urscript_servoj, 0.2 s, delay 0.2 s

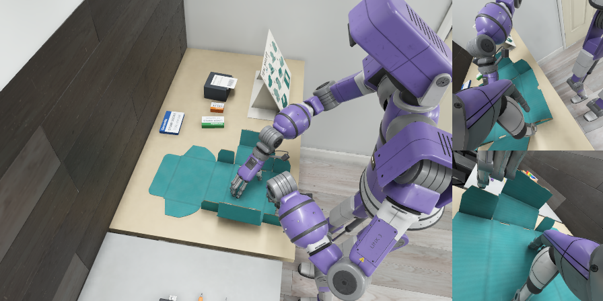R joints 39 32 -59 94 41 -45 -2, 415 -40 14, 2 1 -100, 63 78 2, 96, tips 15 -14 122, 21 106 124, 4 113 124, -12 107 122. L joints 31 37 -41 120 55 -85 -31, 307 95 106, -2 21 -98, -10 97 21, 15, tips 15 -25 124, 15 -66 125, 7 -44 74, -10 -40 66. Torso joints 524. Base. Camera 389 756 1147, 9 -65 -76, -99 -16 1
servoj([0.6746, 0.5623, -1.0249, 1.6429, 0.7086, -0.7921, -0.0262]) # right
rq_move(0) # right
set_thumb([0.015, -0.014, 0.122]) # right
set_index([0.021, 0.106, 0.124]) # right
set_middle([0.004, 0.113, 0.124]) # right
set_ring([-0.012, 0.107, 0.122]) # right
servoj([0.5355, 0.6530, -0.7176, 2.1014, 0.9655, -1.4767, -0.5435]) # left
rq_move(215) # left
set_thumb([0.015, -0.025, 0.124]) # left
set_index([0.015, -0.066, 0.125]) # left
set_middle([0.007, -0.044, 0.074]) # left
set_ring([-0.010, -0.040, 0.066]) # left
set_torso([0.524])
set_base([0.000, 0.000, 0.0000])

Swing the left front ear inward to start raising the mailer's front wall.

servoj([0.6748, 0.5537, -1.0324, 1.6203, 0.7091, -0.8005, -0.0276]) # right
rq_move(8) # right
set_thumb([0.017, -0.009, 0.124]) # right
set_index([0.020, 0.107, 0.124]) # right
set_middle([0.005, 0.099, 0.127]) # right
set_ring([-0.012, 0.106, 0.121]) # right
servoj([0.5062, 0.6812, -0.7103, 2.0998, 0.9666, -1.4447, -0.5670]) # left
rq_move(232) # left
set_thumb([0.015, -0.030, 0.123]) # left
set_index([0.016, -0.063, 0.124]) # left
set_middle([0.006, -0.044, 0.074]) # left
set_base([0.000, 0.000, -0.0006])
